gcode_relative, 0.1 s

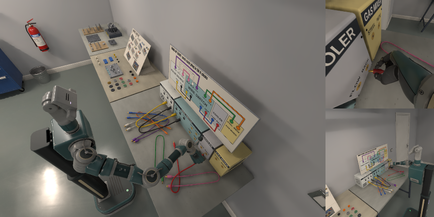R 739 -345 899, 54 15 -83, 1 -98 -18, 4, tips 16 32 124, 24 56 126, 7 45 63, -10 43 56, -22 42 51. Base. Camera 259 -613 1979, 31 57 -76, 88 -47 1

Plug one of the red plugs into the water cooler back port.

G91 G1 X0.0 Y0.0 Z0.0 A0.0 B0.0 C0.0 S0.0
